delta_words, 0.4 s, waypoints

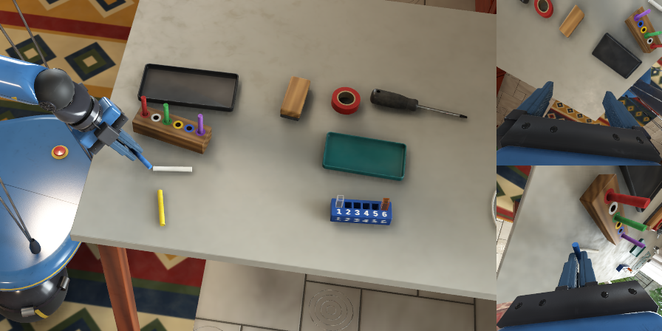R -182 1365 953, 58 82 -2, 67 -46 58, 9. L 52 1153 1267, 2 100 -1, -96 1 -28, 94. Camera 1424, 3 83 56, 100 -4 0

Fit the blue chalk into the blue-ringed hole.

R right 32 up 15 away 22 tipaway 28 cw 21 tipright 4 close 2 L right 0
